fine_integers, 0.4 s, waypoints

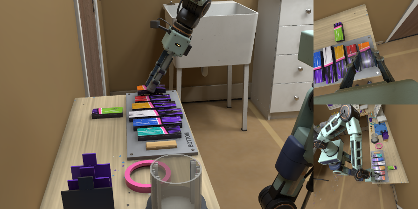R 469 -311 54, 51 -4 -86, -8 -100 -1, 39. Base. Camera 631 745 457, -15 -90 -41, -98 18 -4
46856,-31113,5440,30137,-1314,8260,3901,0,0,0

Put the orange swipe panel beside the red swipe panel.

46833,-31104,3950,30129,-1301,8253,0,-9,-23,0
